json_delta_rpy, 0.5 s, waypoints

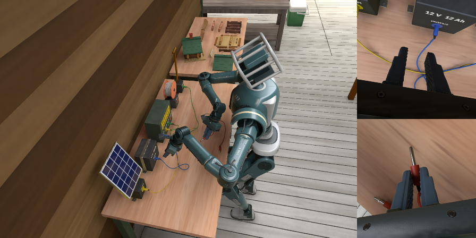R 288 124 87, 33 39 -86, 77 -63 1, 12. L 465 365 184, 52 1 -85, 0 -100 -1, 27. Base. Camera 76 1189 1298, 24 -68 -69, -96 -25 -9

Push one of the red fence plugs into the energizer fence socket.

{"right": {"position": {"x": 147.4, "y": -122.5, "z": 3.7}, "rotation": {"roll": 1.2, "pitch": -1.2, "yaw": -33.1}, "grip": 0.00}, "left": {"position": {"x": -0.1, "y": 0.0, "z": -0.1}}, "base": {"forward": 0.1, "left": 0.0, "turn_left": 0.0}}
